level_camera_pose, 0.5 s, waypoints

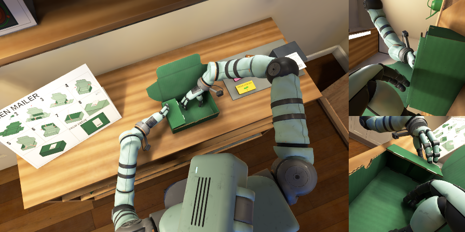R 57 989 388, 3 94 -33, -98 -4 -19, 52, tips 13 7 104, 17 72 106, 3 72 105. L -82 940 350, 19 66 72, -75 58 -33, 55, tips 13 -4 105, 17 -72 106, 4 -72 106. Base. Camera 1826, -3 94 33, 100 3 0
R514747347503594467402496481052t500500500i500500500m500500500 L479735338519566572425558467055t500500500i500500500m500500500 B500500500

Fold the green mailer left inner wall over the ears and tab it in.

R515751346507594466402500480059t500499500i500501500m496513503 L486739341505575566415538463046t500494500i501502500m500505500
